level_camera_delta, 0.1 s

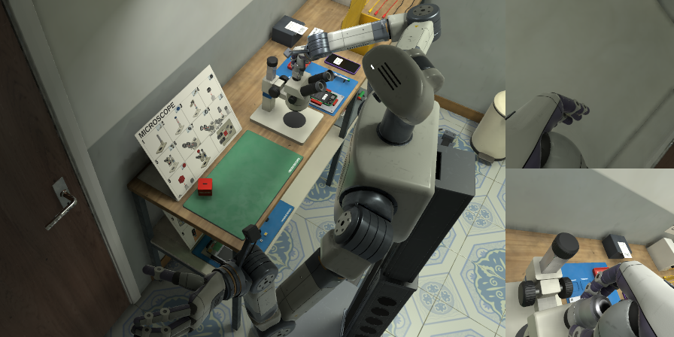R 212 1174 1359, 0 100 0, -27 0 96, 29, tips 21 24 124, 23 69 126, 6 67 125, -10 43 56, -22 41 51. L -148 760 315, -98 -17 0, -6 35 94, 96, tips 15 12 123, 21 -106 124, 4 -106 125, -13 -107 122, -28 -104 102. Base. Camera 2241, 3 79 61, 100 -4 0

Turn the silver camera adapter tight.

R499496499500504500497t501499500i501501500m500501500r500499500l500500500 L499500499 B500500500
